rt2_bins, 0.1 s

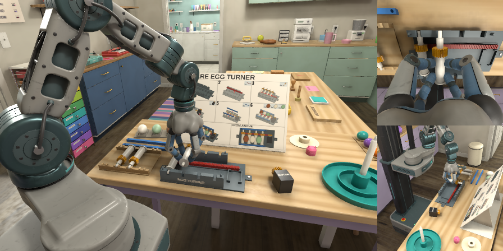R 439 -52 84, 0 0 -100, -67 -74 0, 31, tips 0 -26 156, 25 0 157, 0 25 157, -26 0 157. Base. Camera -148 -249 493, 85 27 -44, 28 -96 -4

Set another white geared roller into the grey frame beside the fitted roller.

0 128 128 125 128 128 128 229 128 128 128 128 128 128 128 128 128 128 128 128 128 128 128
